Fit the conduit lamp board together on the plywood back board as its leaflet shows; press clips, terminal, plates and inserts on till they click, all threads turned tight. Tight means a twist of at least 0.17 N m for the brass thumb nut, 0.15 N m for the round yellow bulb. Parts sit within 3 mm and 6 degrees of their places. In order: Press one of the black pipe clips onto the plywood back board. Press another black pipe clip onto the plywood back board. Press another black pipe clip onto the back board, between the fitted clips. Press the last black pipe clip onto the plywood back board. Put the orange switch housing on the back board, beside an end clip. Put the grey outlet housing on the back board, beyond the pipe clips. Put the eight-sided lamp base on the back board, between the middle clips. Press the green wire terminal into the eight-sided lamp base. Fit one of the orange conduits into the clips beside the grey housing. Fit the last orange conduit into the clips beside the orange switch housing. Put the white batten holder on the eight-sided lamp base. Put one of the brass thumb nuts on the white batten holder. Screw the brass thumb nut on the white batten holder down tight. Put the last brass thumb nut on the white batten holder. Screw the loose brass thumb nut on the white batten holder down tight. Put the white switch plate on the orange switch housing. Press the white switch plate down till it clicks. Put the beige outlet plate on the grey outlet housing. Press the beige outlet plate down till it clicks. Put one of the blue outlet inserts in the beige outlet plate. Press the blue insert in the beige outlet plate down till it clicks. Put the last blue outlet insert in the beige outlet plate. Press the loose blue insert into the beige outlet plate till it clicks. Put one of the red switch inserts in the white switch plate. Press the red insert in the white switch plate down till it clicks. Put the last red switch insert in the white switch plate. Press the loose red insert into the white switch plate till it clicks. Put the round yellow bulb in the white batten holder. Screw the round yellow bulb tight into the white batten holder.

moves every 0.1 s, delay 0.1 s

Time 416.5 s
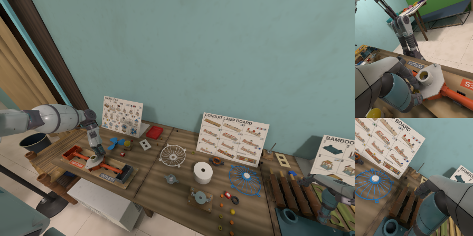C537 R639641300497600493534508594119t521486652i530630654m506630654e663550174 L369668381500600501437499578008t531455652i535422656m508430653e351554312

hold
Lt493490497i498511497m500502499
Lt502500500i500501500m500501500
Lt502501500i500499500m501500500
Lt501501500m501499500
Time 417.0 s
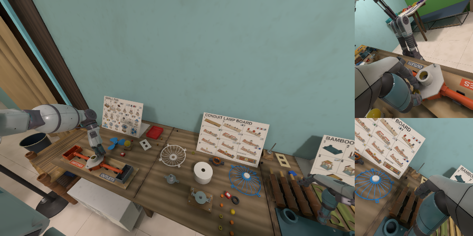C537 R639641300497600493534508594119t521486652i530630654m506630654e663550174 L369668381500600501437499578010t529456652i535421656m507430653e351554312

Li499499499m500497500
Lt499500500i500499500
Lt499504500i500495500m500492501
Lt494509500i499493499m501486502
Lt491510501i499494499m502485503
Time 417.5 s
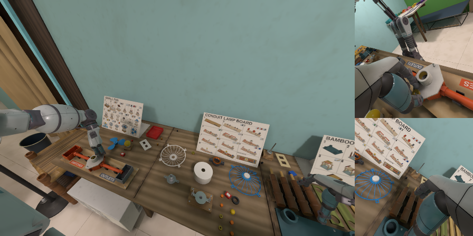C537 R639641300497600493534508594119t521486652i530630654m506630654e663550174 L369668381500600500438500578017t530460652i535419655m507425652e351554312

Lt492506501i499496499m502492502
L499501500500487500500t496501501m501499501
L500499500500463500500m500503500
L500498498500447500500i499500501
L499498498501441499500i500502501
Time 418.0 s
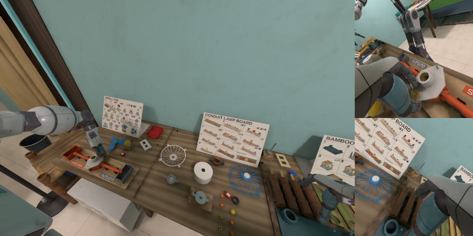C537 R639641300497600493534508594119t521486652i530630654m506630654e663549173 L369669380499600500420500560031t522467654i533415654m509416655e348554308

L499499498502440499500i500503500
L500499498502441499500
L501499499502454498500
L501500499502477498500
L501501500
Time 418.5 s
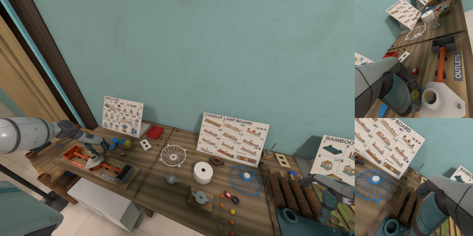C537 R639641301497600493534508594119t521486652i530630654m506630654e663550174 L369668380499600499409499459029t522467654i533417654m509417654e335550283

L500502501
hold
Lt499500499
hold
L500501500t499496500i500502500m500503500
